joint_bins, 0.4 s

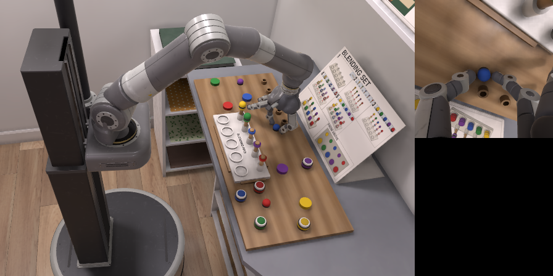R joints 17 39 34 93 -40 66 -118, 636 83 42, -2 4 -100, -55 84 4, 29, tips 0 -28 176, 30 122 160, 0 25 178, -30 124 157. Torso joints 694. Base. Camera 179 -943 1098, 13 67 -73, 99 -12 7

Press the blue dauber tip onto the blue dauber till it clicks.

128 128 128 128 128 128 128 12 128 131 128 128 128 128 128 123 128 128 128 128 128 128 128 128
